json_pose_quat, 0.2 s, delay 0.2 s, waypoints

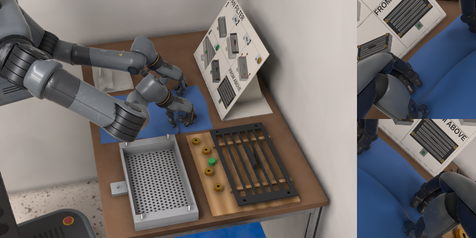R 564 -133 17, -1 1 -100, 99 -13 -1, 26, tips 16 24 124, 25 68 125, 6 67 124, -13 40 66. L 609 28 16, 0 1 -100, -94 34 0, 29, tips 17 -24 123, 26 -71 124, 6 -68 124, -14 -63 121. Base. Camera -52 -1447 1307, 32 68 -66, 90 -43 -1
{"right": {"position": [0.564, -0.133, 0.017], "rotation": [0.005, -0.750, -0.661, 0.001], "gripper": 0.026, "thumb": [0.016, 0.024, 0.124], "index": [0.025, 0.068, 0.125], "middle": [0.006, 0.067, 0.124], "ring": [-0.013, 0.040, 0.066]}, "left": {"position": [0.609, 0.028, 0.016], "rotation": [0.004, -0.576, 0.817, 0.003], "gripper": 0.029, "thumb": [0.017, -0.024, 0.123], "index": [0.026, -0.071, 0.124], "middle": [0.006, -0.068, 0.124], "ring": [-0.014, -0.063, 0.121]}, "base": [0.000, 0.000, 0.000]}

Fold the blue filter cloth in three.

{"right": {"position": [0.564, -0.134, 0.012], "rotation": [0.006, -0.752, -0.659, 0.004], "gripper": 0.012, "thumb": [0.016, 0.032, 0.124], "index": [0.025, 0.060, 0.125], "middle": [0.006, 0.058, 0.124]}, "left": {"position": [0.609, 0.030, 0.012], "rotation": [0.001, -0.577, 0.817, 0.009], "gripper": 0.018, "thumb": [0.016, -0.030, 0.123], "index": [0.026, -0.067, 0.124], "middle": [0.006, -0.061, 0.124], "ring": [-0.014, -0.055, 0.121]}, "base": [0.000, 0.000, 0.001]}
